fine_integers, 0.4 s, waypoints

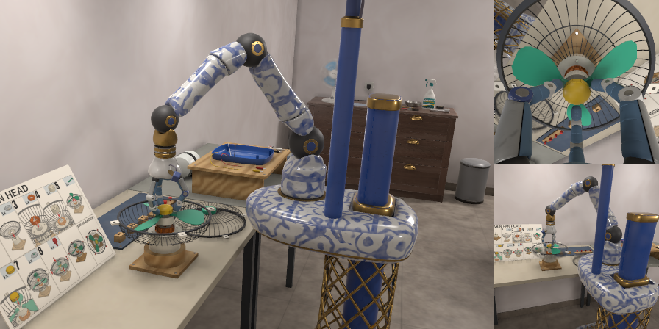R 395 310 169, 1 0 -100, 96 27 0, 51, tips 0 -34 147, 29 17 147, -29 17 147. Base. Camera -200 1497 682, 28 -92 -28, -95 -30 4
39494,30982,16874,18920,25013,23,5137,0,-3356,14705,2915,1696,14697,-2939,1664,14662,0,0,0

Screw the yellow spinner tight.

39524,31024,16863,6629,30688,-34,5168,0,-3359,14701,2856,1685,14689,-2993,1697,14657,-4,3,0
